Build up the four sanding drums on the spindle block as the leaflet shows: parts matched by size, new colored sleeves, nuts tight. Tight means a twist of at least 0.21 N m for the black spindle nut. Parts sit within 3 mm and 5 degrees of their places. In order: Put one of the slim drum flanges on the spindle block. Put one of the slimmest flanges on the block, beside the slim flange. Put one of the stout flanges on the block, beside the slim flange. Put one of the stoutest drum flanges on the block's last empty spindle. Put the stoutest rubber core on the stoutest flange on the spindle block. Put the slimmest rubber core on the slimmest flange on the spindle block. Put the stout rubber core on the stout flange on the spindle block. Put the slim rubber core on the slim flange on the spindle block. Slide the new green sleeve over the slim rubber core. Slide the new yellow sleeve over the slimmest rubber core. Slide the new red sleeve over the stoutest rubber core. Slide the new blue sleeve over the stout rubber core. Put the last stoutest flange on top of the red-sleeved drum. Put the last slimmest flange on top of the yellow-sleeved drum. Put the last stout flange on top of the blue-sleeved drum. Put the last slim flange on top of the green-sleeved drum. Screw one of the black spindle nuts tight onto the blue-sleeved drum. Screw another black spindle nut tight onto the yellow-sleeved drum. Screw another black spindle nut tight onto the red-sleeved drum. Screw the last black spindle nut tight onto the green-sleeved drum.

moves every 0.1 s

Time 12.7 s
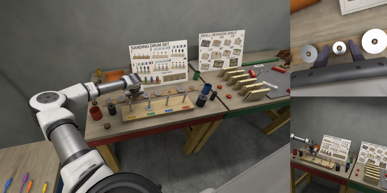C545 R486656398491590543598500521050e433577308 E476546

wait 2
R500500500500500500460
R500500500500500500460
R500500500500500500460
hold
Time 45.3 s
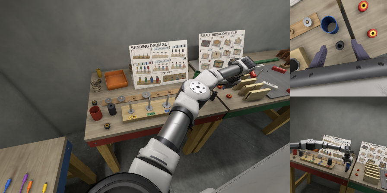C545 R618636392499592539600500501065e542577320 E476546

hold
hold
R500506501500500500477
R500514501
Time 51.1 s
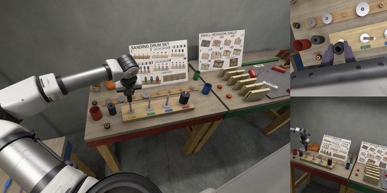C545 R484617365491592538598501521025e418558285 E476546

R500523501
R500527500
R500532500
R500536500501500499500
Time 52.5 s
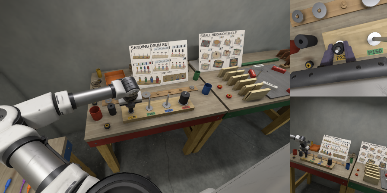C545 R484639365492592539598500521026e417570288 E476546

hold
hold
hold
hold
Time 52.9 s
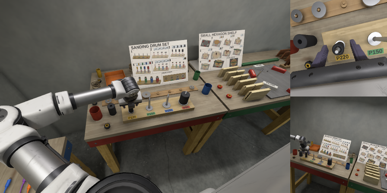C545 R484640364492592538598500521058e417570288 E476546

R500499500
R500492500
R499481500
R495466501
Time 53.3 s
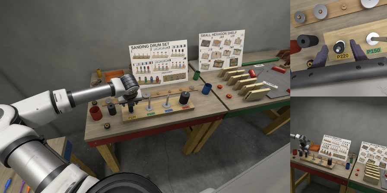C545 R484635364492592538598500521058e417568287 E476546

R488457501
R473458502
R458468503
R448486504
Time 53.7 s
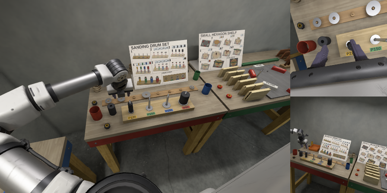C545 R472620366492592538598500521058e414561279 E476546

R447503504
R458525503
R472538502
R487538501
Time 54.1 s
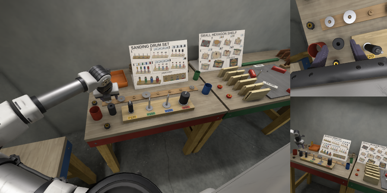C545 R457628367492592538598500521058e410567270 E476546

R496528501
R500515500
hold
hold
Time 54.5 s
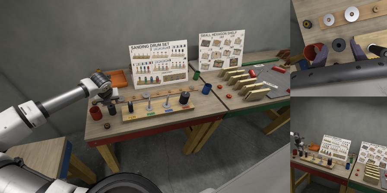C545 R456636367492592538598500521058e409571270 E476546

hold
R499506501
R498513501
R498523501
R499527501
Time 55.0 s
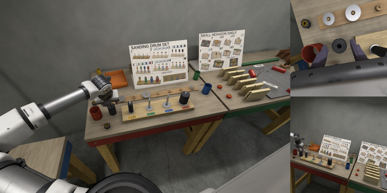C545 R456640367492592538598500521058e409573271 E476546

R500525501
R500517500
R500509500
hold
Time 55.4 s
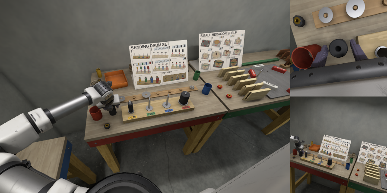C545 R456648368492592538598500521058e409577271 E476546

hold
hold
R500499500500500500480
hold
hold
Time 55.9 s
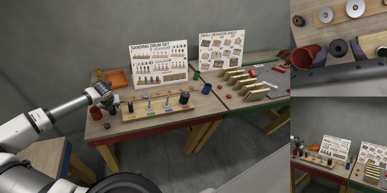C545 R456648368492592538598500521058e409577272 E476546

hold
hold
hold
hold
hold
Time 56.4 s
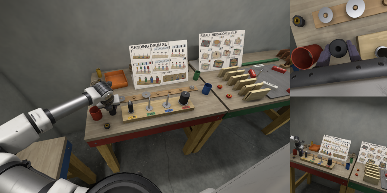C545 R456648368492592538598500521041e409577272 E476546

R500496500500500500496
R500489500
R500476500
R501462500
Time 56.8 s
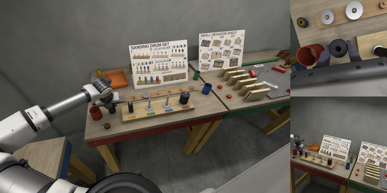C545 R456642368492592538598500521041e409575271 E476546

R505451500
R511447501
R521450502
R531456504
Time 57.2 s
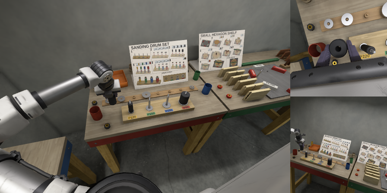C545 R460624368492592538598500521041e411565272 E476546

R542465505
R548474506
R552481507
R553484507
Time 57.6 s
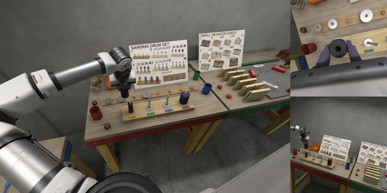C545 R478612370492592538598500521041e418557284 E476546

R555485507
R555485506
R554485506
R554485506
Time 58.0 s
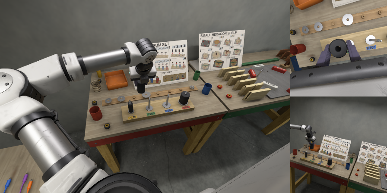C545 R502605372492592538598500521041e430551298 E476546

R554486506
R554485506e537502536
R554489507e538512537
R555496507e541511535
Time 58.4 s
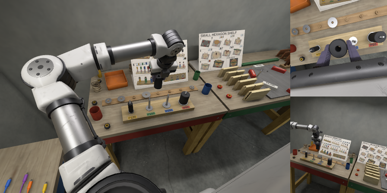C545 R522601374492592538598500521041e445551312 E476546

R548510506
R536525504
R521533503
R510529501
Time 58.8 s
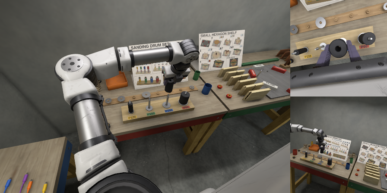C545 R538610376492592538598500521041e457555321 E476546

R504519500
hold
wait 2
R499500500
hold
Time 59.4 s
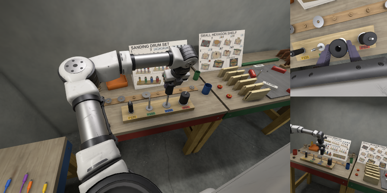C545 R538614375492592538598500521041e457557322 E476546

hold
R500507500
R500514500
R500521500
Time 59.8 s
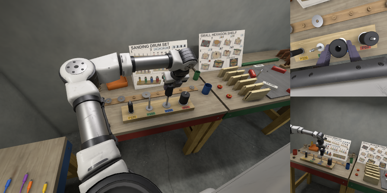C545 R538618375492592538598500521041e457558322 E476546

R500523500
R500527500
R500531500
R499536500
